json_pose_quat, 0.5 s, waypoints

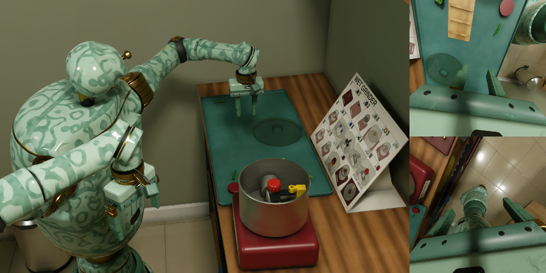R 312 -229 327, 1 0 -100, -29 -96 -1, 110. L 364 466 198, 0 -2 -100, -91 -41 1, 42. Base. Camera 767 -914 1091, -31 76 -57, 94 34 -6
{"right": {"position": [0.312, -0.229, 0.327], "rotation": [0.002, -0.989, 0.148, -0.005], "gripper": 0.110}, "left": {"position": [0.364, 0.466, 0.198], "rotation": [0.008, 0.840, -0.543, 0.003], "gripper": 0.042}, "base": [0.000, 0.000, 0.000]}

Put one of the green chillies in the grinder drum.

{"left": {"position": [0.278, 0.613, 0.151], "rotation": [0.007, 0.965, -0.262, 0.003]}}
